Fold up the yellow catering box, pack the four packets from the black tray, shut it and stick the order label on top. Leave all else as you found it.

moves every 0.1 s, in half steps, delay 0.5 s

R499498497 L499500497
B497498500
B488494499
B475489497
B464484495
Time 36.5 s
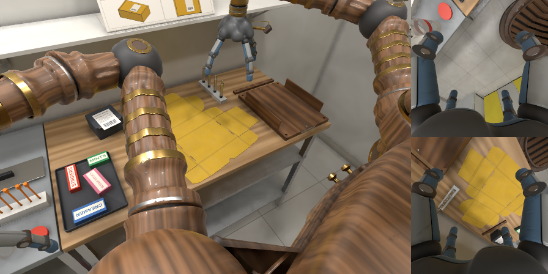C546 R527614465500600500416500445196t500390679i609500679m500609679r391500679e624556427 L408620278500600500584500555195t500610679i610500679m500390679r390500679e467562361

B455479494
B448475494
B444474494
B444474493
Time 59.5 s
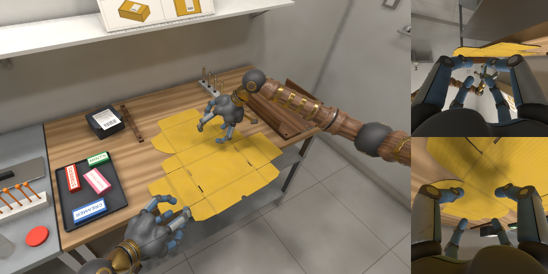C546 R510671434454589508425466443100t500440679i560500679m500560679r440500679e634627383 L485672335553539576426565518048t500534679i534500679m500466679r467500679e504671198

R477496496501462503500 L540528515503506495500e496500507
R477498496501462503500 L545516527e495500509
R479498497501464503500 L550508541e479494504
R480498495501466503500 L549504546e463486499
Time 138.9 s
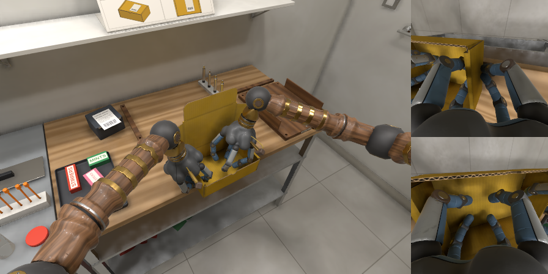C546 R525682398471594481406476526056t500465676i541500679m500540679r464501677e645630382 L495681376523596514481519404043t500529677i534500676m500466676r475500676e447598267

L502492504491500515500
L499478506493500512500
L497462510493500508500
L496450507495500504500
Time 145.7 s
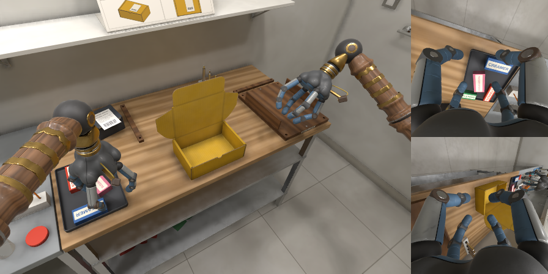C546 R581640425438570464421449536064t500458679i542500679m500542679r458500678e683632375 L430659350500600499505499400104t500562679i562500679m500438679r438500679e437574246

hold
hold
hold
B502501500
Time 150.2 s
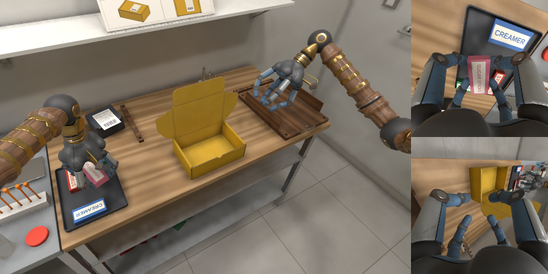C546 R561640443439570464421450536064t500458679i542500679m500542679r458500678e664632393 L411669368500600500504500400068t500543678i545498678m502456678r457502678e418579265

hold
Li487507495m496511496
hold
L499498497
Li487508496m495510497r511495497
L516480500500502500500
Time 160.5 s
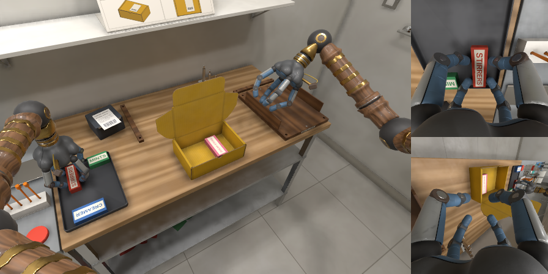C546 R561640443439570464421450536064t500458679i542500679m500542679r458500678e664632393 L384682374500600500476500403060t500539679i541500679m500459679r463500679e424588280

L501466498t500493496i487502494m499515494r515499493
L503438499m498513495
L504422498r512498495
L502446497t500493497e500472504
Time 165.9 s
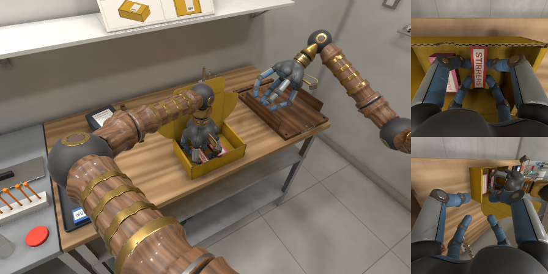C546 R561640443439570464421450536064t500458679i542500679m500542679r458500678e664632393 L499682406500600500476500403051t500534677i536496677m503464678r468503678e447588318

L476432481500496500500t500519502i519503502m498482501r479498501e481462482
L463458473500490500500t500520502i520502502m498481501r479499501
L452476464498480499500t500513501r486499501
L445486460498472499500i507500500
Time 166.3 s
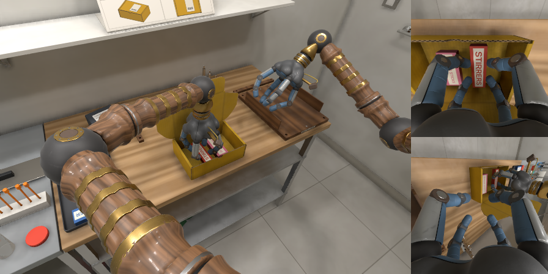C546 R562640443439570464421450536064t500458679i542500679m500542679r458500678e664632393 L499670406500600500476500403057t500537677i538497677m502461678r465502678e445581318

L444492457500466500500m500497500e468498455
L445494456500464500500e469496454
L443496455500464500500m500499500e471496455
L442498453500466500500e472500453
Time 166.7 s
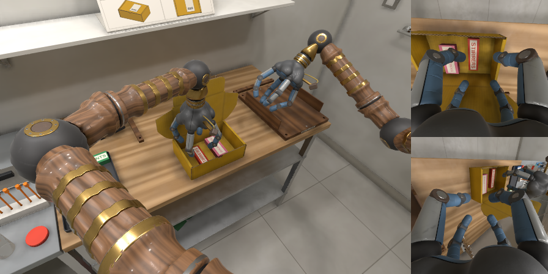C546 R561640443439570464421450536064t500458679i542500679m500542679r458500678e664632393 L490659399500600500487500401101t500561679i560500679m500440679r440500679e439575311

L437498453500466500500e472504449
L435496452498466499500e473500444
L435502449498468499500e477502449
L434502451500468500500e477506444
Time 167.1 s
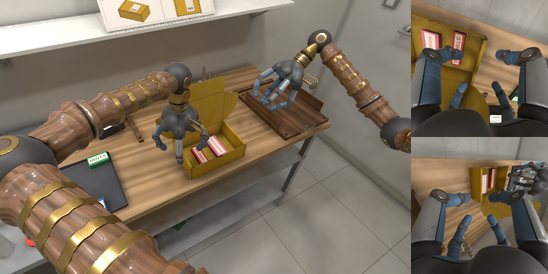C546 R562640443439570464421450536064t500458679i542500679m500542679r458500678e664632393 L480658391500600501511501401104t500562679i562500679m500438679r438500679e431573299

L435500452500468500500e478502443
L435500452500468500500e482500448
L435502452499468502500e483502443
L434500451500468500500e485500447
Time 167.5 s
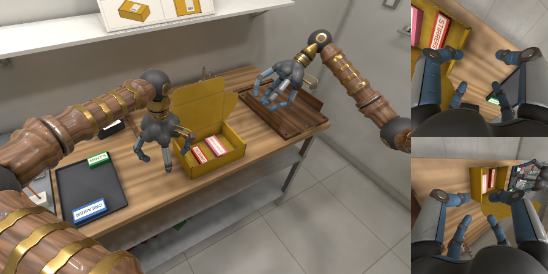C546 R561640443439570464421450536064t500458679i542500679m500542679r458500678e664632392 L464658380500600500539500408104t500562679i562500679m500438679r438500679e424573286

Re495500504 L436502450498468499500
L437500453500468500500
L437504453500468500500
L436510450500468500500
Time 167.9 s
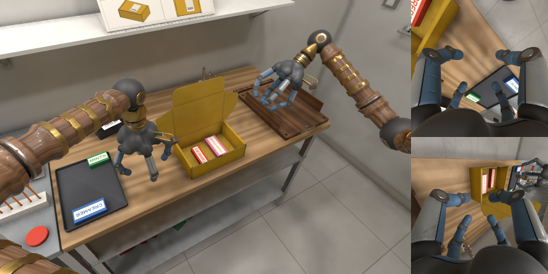C546 R561640443439570464421450536064t500458679i542500679m500542679r458500678e664632393 L451658371500600501558501418104t500562679i562500679m500438679r438500679e420573272

L434506454499468502500
L435506452499468502500
L437508453500468500500e497506454
L438508451500466500500e499504460
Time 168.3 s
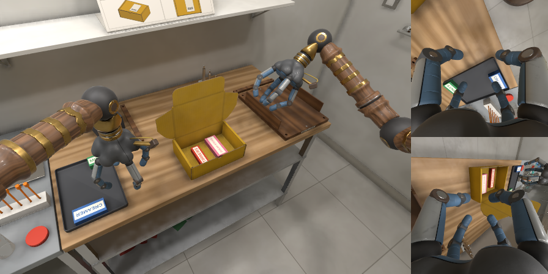C546 R561640443439570464421450536064t500458679i542500679m500542679r458500678e664632393 L437659361501600500576500435104t500562679i562500679m500438679r438500679e417573259

L438508451499466502500e500506465
L441508455499470502500e501508468
L465506472500482500500e500506484
L490502489
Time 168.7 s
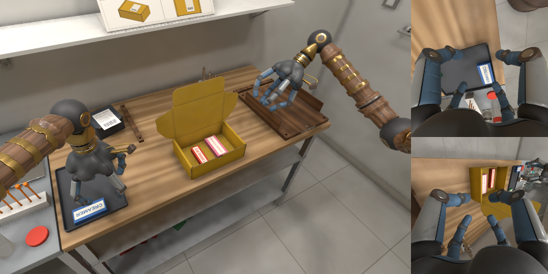C546 R561640443439570464421450536064t500458679i542500679m500542679r458500678e664632393 L423661351500600500590500456104t500562679i562500679m500438679r438500679e416575247

hold
hold
hold
L503498499
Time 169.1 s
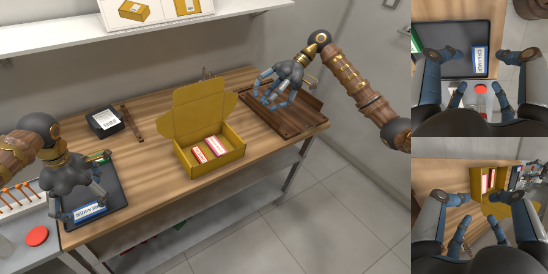C546 R561640443439571464421450536064t500458679i542500679m500542679r458500678e664632393 L411663342501600500597500476104t500562679i562500679m500438679r438500679e416576239

L502498501
hold
L502500501
hold
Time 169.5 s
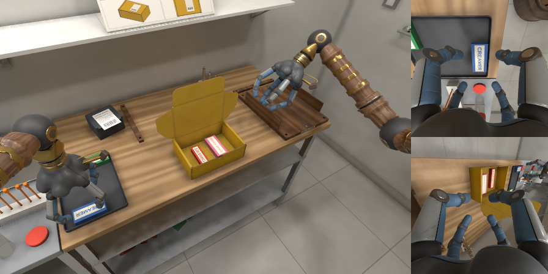C546 R561640443439570464421450536064t500458679i542500679m500542679r458500678e664632393 L411663342500600500597500475104t500562679i562500679m500438679r438500679e416575239

hold
hold
L504518498t500495500i495500500m500505500r506500500
L505540499
L505552499t500495500i495500500m500505500
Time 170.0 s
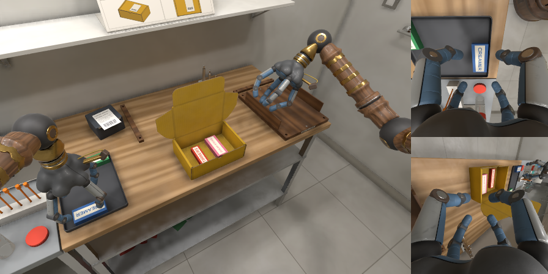C546 R561640443439570464421450536064t500458679i542500679m500542679r458500678e664632393 L411663343500600500597500475104t500562679i562500679m500438679r438500679e416576239

L503550499t500495500i495500500m500505500r506500500e502524513
L504546498t500495500i495500500m500505500r506500500
L502540497t500495500i495500500m500505500r506500500
L505528491t500495500i495500500m500505500r506500500
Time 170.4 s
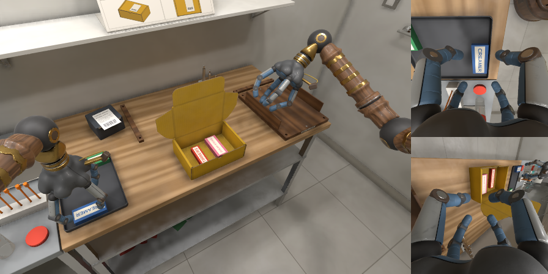C546 R561640443439570464421450536064t500458679i542500679m500542679r458500678e664632393 L412669343500600500597500475096t500558679i558500679m500442679r443500679e416578239

L508514491t500495500i495500500m500505500r506500500
L507512492t500495500i495500500m500505500r505500500
L506520494t500495500i495500500m500505500r505502500
L505520496t500495500i500501500m500499500r499502501
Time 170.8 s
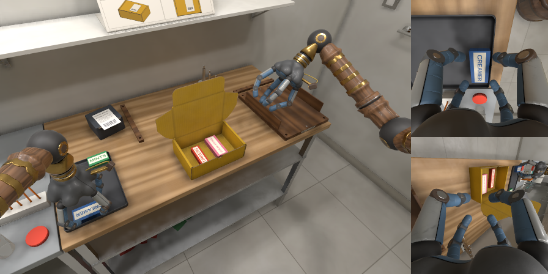C546 R561640443439570464421450536064t500458679i542500679m500542679r458500678e664632393 L412678342500600500597500475086t500553679i553500679m500447679r448500679e417584240

L505514499t500495500i500501500m499499500
L505502499t500495500r497502502
L505484499t500498499i496501499m499504499r499503501
L504450498t500496498i491501497m499510497r505503499e498476492
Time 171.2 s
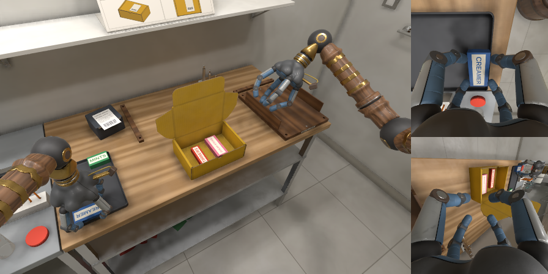C546 R561640443439570464421450536064t500458679i542500679m500542679r458500678e664632393 L412680341499600499597501475076t500546679i550499679m501451679r454498677e417585240

L502422497t500492497i486502496m499515496r511501497e496456491
L502440497t500491497i486502496m500513497r512500497
Lt500491497i486504497m500509498r509500498
L502496501t500492497
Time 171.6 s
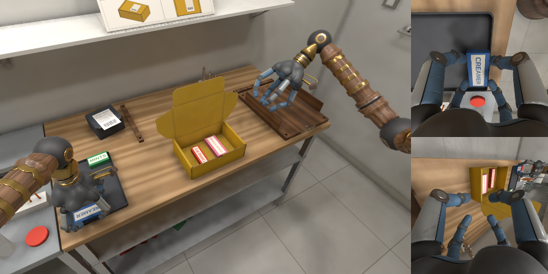C546 R561640443439570464421450536064t500458679i542500679m500542679r458500678e664632393 L413678341500600499597500475073t500543679i549498679m501451679r453500678e417585240

Li487507496
L501498498
hold
L502498497i488508497
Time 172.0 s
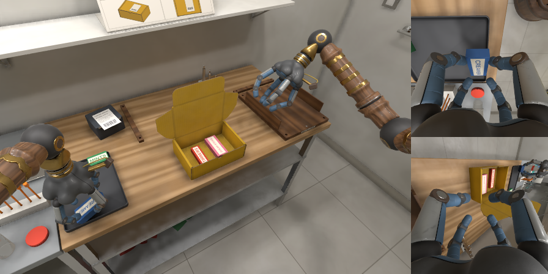C546 R562640443439570464421450536064t500458679i542500679m500542679r458500678e664632393 L413669341500600500597500475056t500540678i546495678m500464675r464500675e416578238

L502498497
hold
Lt500492497i487509496
hold
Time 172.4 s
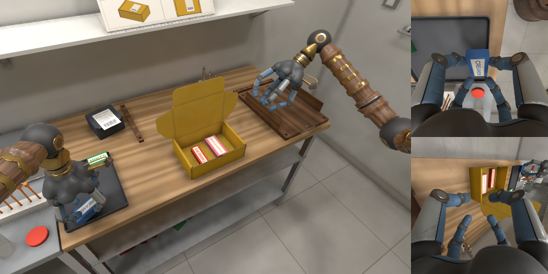C546 R561640443439570464421450536064t500458679i542500679m500542679r458500678e664632393 L413669341500600500597500475054t500540678i545495678m500466675r466500675e416578238

hold
L501514498
L501532498
L501538498
L501538498
L501538498e502520513
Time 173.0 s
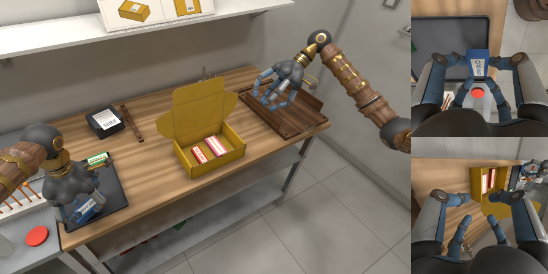C546 R561640443439570464421450536064t500458679i542500679m500542679r458500678e664632393 L413669341500600500597500475054t500540678i546496679m500466675r466500675e416578237

L502536497i487510496m500499501
L501528498t500490497i486509495m499500501r500498501
Li487501496r501499501
Lm499501501
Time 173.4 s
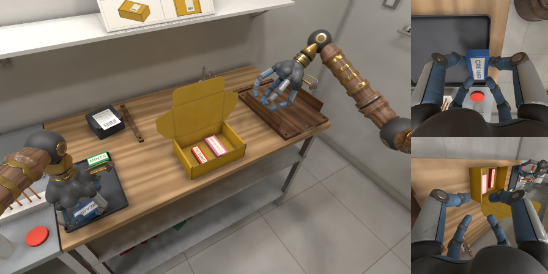C546 R561640443439570464421450536064t500458679i542500679m500542679r458500678e664632393 L413677341500600500597500475054t500540678i546496679m500466675r466500675e417583238

hold
L500524496i488502496m499501501
Lt500501500i495502498m499494503r493500503
Lt500515502i509502501m500481505r480500505
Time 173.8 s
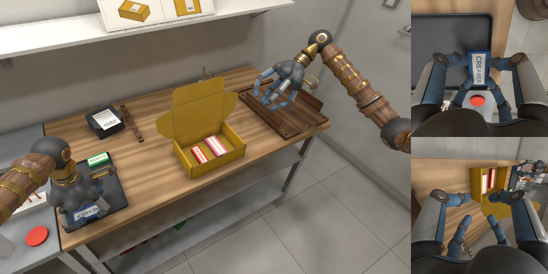C546 R562640443439570464421450536064t500458679i542500679m500542679r458500678e664632393 L413679341499600500597501475050t500537677i544498678m501467674r467500674e417584239

Lt500524502i518502501m500472505r471500505
Lt500526502i521502502m500468506r468500506
Lm501464507r464500507
Lt500505500i506501500m501463507r463501507
Lm501464506r463501506
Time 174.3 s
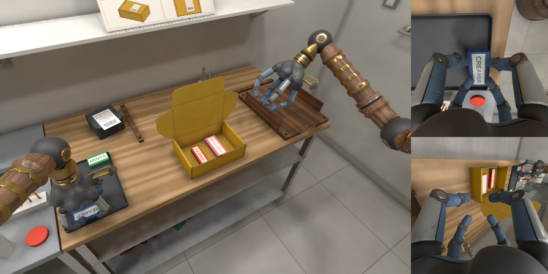C546 R562640443439570464421450536064t500458679i542500679m500542679r458500678e664632393 L413679341499600500597501475052t500538677i543498677m500467673r467500673e417584239

Lt500499500i499500500m500492501r496500501
Lt500499500m500508499r509500499
Lm500513499r513500499
Lr508500499
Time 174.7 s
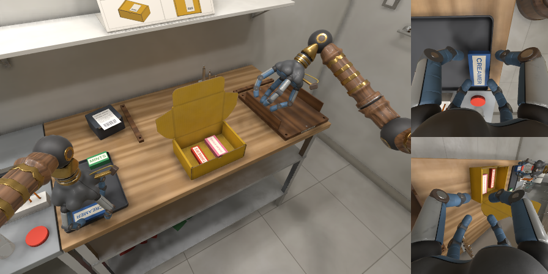C546 R562640443439570464421450536064t500458679i542500679m500542679r458500678e664632393 L413679341498600499597502475095t500563679i563500679m500449676r446499677e417585240

L502494501
L499472502m500502500
L498446503
L496416507e495454509
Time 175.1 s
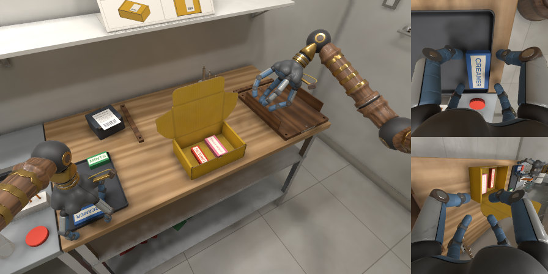C546 R561640443439571464421450535064t500458679i542500679m500542679r458500678e664632393 L413682340500600500597500475110t500563679i562500679m500433679r434500679e417586239

L498406508e496448511
L499436506e498470511
Le499490509
L500502500
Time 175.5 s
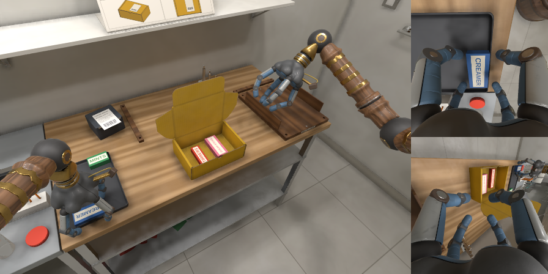C546 R561640443439570464421450536064t500458679i542500679m500542679r458500678e664632393 L412678341500600500597500475106t500562679i562500679m500437679r437500679e417583238

L500500500
hold
hold
L503520495t500495500i495500500m500505500r505500500
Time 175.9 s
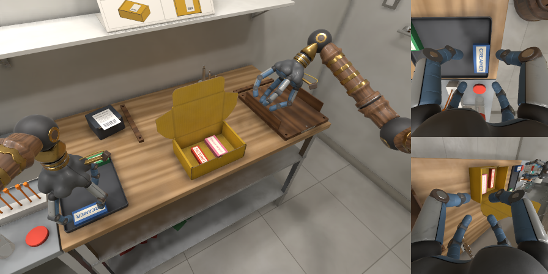C546 R561640443439570464421450536064t500458679i542500679m500542679r458500678e664632393 L412663342500600500597500475105t500562679i562500679m500437679r437500679e416575239

L504542493
L502552492t500495500i494500500m500505500r505500500
L502550492t500495500i494500500m500505500r505500500
L504548493t500494500i494500500m500505500r505500500
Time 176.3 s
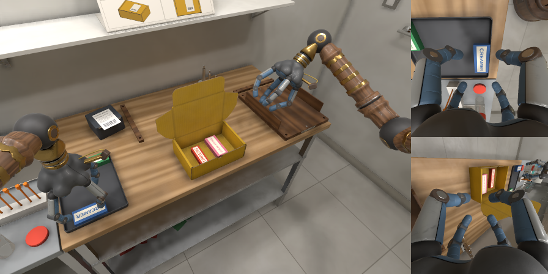C546 R561640443439570464421450536064t500458679i542500679m500542679r458500678e664632393 L412663342500600500597500475105t500562679i562500679m500437679r437500679e416575239

L502542497t500494500i494500500m500505500r505500500e502522508
L505528496t500494500i494500500m500505500r505500500
L506514494t500494500i494500500m500505500r505500500
L504510493t500494500i494500500m500505500r505500500
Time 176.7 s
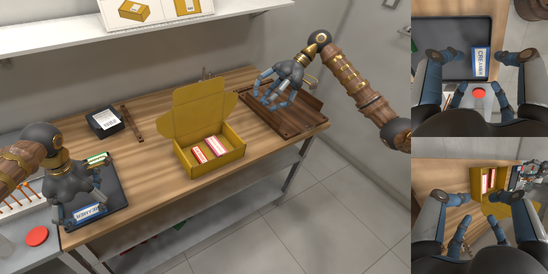C546 R561640443439570464421450536064t500458679i542500679m500542679r458500678e664632393 L412672341500600500597500475096t500557679i557500679m500442679r442500679e416581239

L504514493t500495500i499500500m500505500r505500500
L503510495t500499500m500505500r505500500
L502504497t500498499i496502499m499503499r501500500
L503490499t500494498i489502497m498508498r505500499
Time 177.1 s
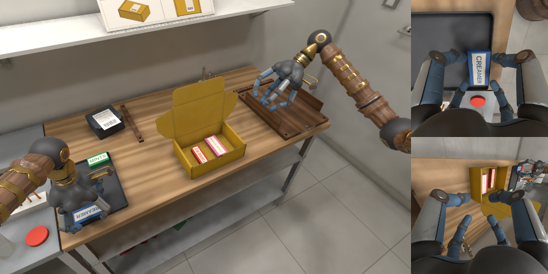C546 R561640443439570464421450536064t500458679i542500679m500542679r458500678e664632393 L412680341500600500597500475082t500550679i550500679m500448679r448500679e417585239

L503470499t500490497i484502495m498512496r509499497
L501440498t500490497i483502495m499514496r512499496e496466502
L501422498m499511496e496454500
L502444497i487504496m499509497r511498497
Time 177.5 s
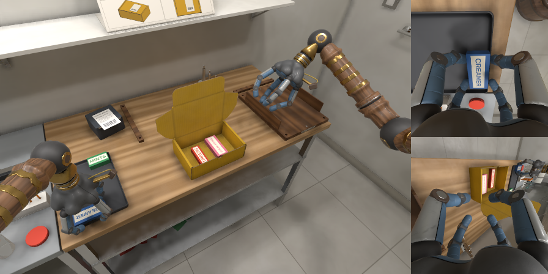C546 R561640443439570464421450536064t500458679i542500679m500542679r458500678e664632393 L413682340500600500597500475076t500547679i549498680m501451679r453501679e417586238

L504478498i487505496r510497497
Lt500492497
L500500500
hold
